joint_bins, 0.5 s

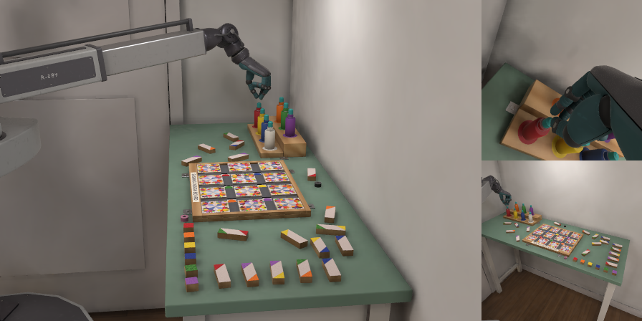R joints -45 96 321 -23 -66 40, 717 601 130, 0 0 -100, 99 16 0, 0, tips 15 41 121, 24 55 121, 6 56 123, -8 32 78, -18 32 70. Torso joints 550. Base. Camera 988 -1243 557, -17 93 -34, 98 18 0

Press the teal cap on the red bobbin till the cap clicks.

128 132 127 129 124 126 16 128 122 130 128 131 129 128 131 128 128 128 128 128 128 128 128 128 128 128
